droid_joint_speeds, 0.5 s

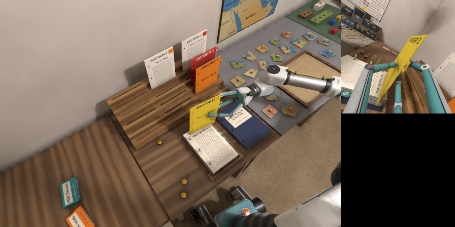R joints 44 56 -54 109 149 -47 0, 482 3 918, -2 100 -5, 100 2 4, 6, tips 0 -9 200, 9 5 200, -8 5 199. Torso joints 301. Base. Camera 125 276 1607, 52 -15 -84, -41 -91 -9

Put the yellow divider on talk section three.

[-0.03, -0.02, 0.03, -0.02, -0.01, -0.03, -0.01, 1.00, 0.000, 0.024, -0.009, -0.027, -0.017, -0.012, 0.027, -0.016, -0.011, 0.001, 0.000, 0.000, 0.000]
